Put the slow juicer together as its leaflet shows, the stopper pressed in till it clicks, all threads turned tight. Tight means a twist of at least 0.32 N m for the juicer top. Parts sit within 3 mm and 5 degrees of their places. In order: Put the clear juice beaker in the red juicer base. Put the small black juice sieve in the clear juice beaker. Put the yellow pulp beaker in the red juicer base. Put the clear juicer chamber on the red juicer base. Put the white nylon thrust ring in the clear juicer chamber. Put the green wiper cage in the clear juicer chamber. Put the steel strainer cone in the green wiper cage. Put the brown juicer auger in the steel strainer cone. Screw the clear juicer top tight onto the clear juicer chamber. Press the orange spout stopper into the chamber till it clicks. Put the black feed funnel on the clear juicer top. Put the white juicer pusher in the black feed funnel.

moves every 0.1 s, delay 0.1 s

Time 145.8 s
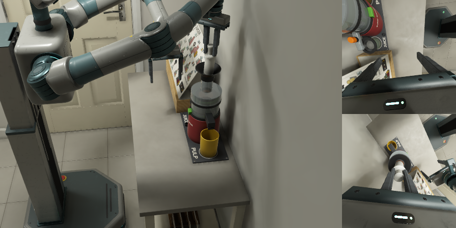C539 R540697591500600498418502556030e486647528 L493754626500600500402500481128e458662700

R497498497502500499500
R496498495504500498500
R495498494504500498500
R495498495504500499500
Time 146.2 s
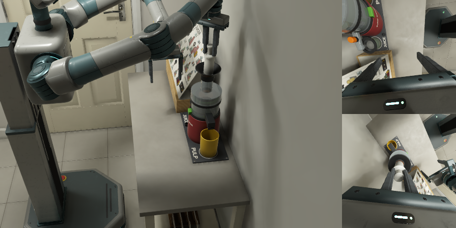C539 R539696590502600500418501557030e486647524 L493754626500600500402500481128e458662700

hold
hold
hold
hold
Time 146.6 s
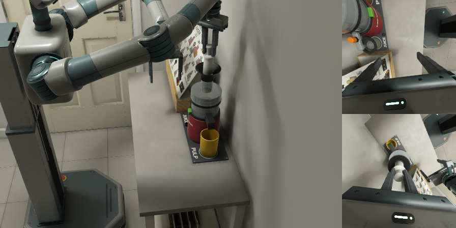C539 R539696590502600503417500556030e486647522 L493754626500600500402500481128e458662700

hold
R499499499
R500500500
R500503500
R499506500
R499508500
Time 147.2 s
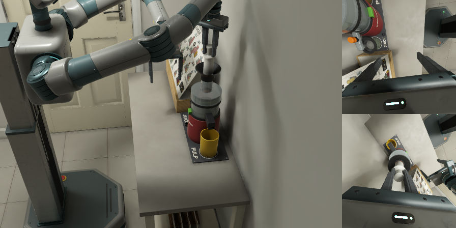C539 R539697590502600502417500557030e486647522 L493754626500600500402500481128e458662700

R498509499
R498507499
hold
hold
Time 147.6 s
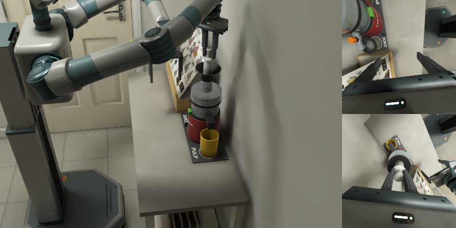C539 R539700590502600502418500557030e487648521 L493754626500600500402500481128e458662700

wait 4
R499499500
R499499501
hold
hold
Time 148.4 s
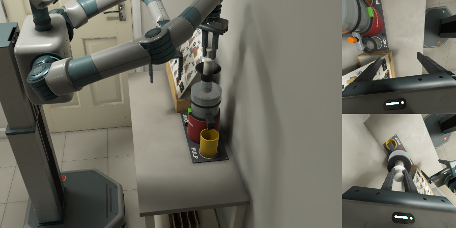C539 R539700590502600502418500557030e487649522 L493754626500600500402500481128e458662700

R498499500500500499500
hold
hold
hold
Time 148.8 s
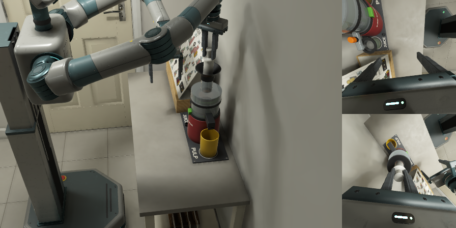C539 R539700590502600502418501557030e487649522 L493754626500600500402500481128e458662700

R499504499
R499510499
R499520499
R498527499
R498533499
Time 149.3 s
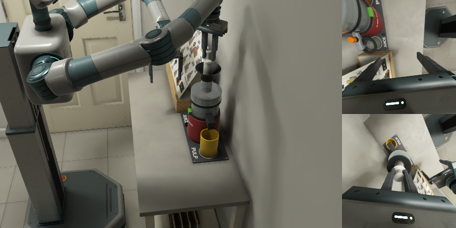C539 R539704590503600502418501557030e488651520 L493754626500600500402500481128e458662700

R498534499
R498531498
R498525498
R498519498
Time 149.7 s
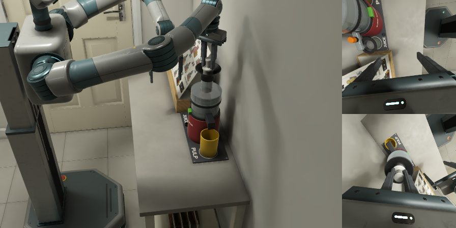C539 R539714590503600502417501556030e489656518 L493754626500600500402500481128e458662700

R498514499
R498508500 L499499500
hold
hold
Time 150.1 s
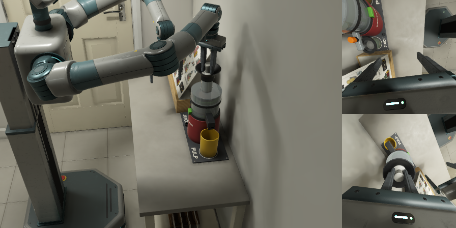C539 R539719590503600502418501557030e490658517 L493754626500600500402500481128e458662700

R499501499500500500510
R499501499500500501506
hold
hold
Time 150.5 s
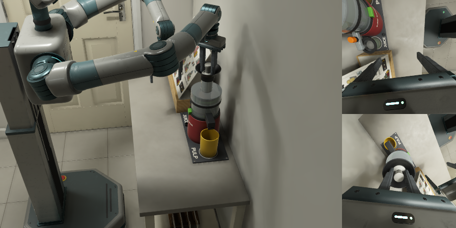C539 R539719590502600502418501557036e490658517 L493754626500600500402500481128e458662700

R498498500
R498495500
R498489500
R499479500
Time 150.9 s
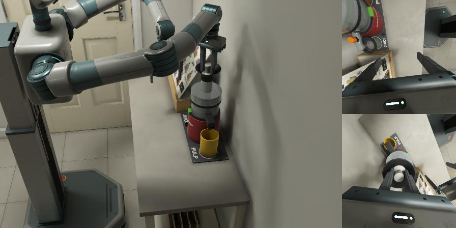C539 R539718590502600502418500557036e490658517 L493754626500600500402500481128e458662700

R498468500
R498461499
R497458496
R495462487e493479497
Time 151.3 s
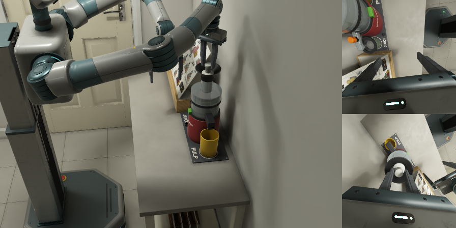C539 R538708590502600502418500557036e488653519 L493754626500600500402500481128e458662700

R492467475499500500532e492481484
R488476458
R483484446499500500540
R481490437499500501536
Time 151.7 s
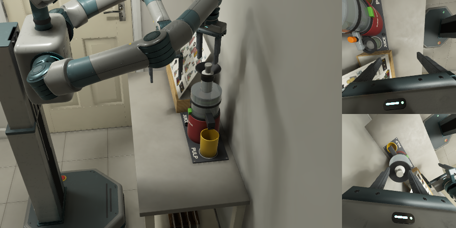C539 R536700580502600502418501557076e485647510 L493754626500600500402500481128e458662700

R480494433499500501540
R480496433499500501526
R480497435
R481497442499500501500
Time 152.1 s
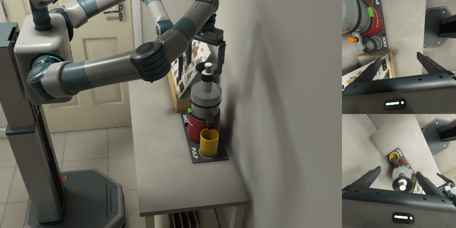C539 R530698560502600501418501557128e480648490 L493754626500600500402500481128e458662700

R484497450
R488498463499500501500
R491499475
R494499486
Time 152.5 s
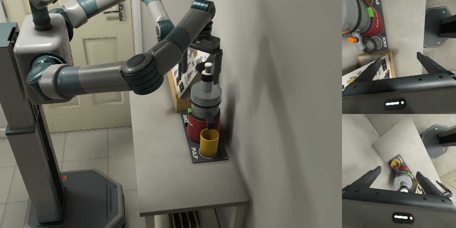C539 R526698546501600501418501557128e476649479 L493754626500600500402500481128e458662700

R497499494499500501500
hold
hold
hold
